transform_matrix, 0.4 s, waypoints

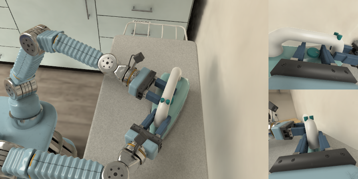R 714 -79 965, 48 88 0, 88 -48 6, 35. L 735 -2 970, 91 -41 -9, -41 -91 0, 48. Camera 661 -471 1574, -5 63 -78, 99 11 2
right matrix: -0.054 0.877 0.477 0.714 0.024 -0.477 0.879 -0.079 0.998 0.059 0.005 0.965; gripper: 0.035
left matrix: 0.084 -0.412 0.907 0.735 -0.043 -0.911 -0.410 -0.002 0.996 -0.005 -0.094 0.970; gripper: 0.048

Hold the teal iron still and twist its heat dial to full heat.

right matrix: -0.048 0.875 0.483 0.715 0.027 -0.482 0.876 -0.080 0.998 0.055 -0.001 0.962; gripper: 0.031
left matrix: 0.073 -0.009 0.997 0.736 -0.008 -1.000 -0.008 -0.002 0.997 -0.008 -0.073 0.969
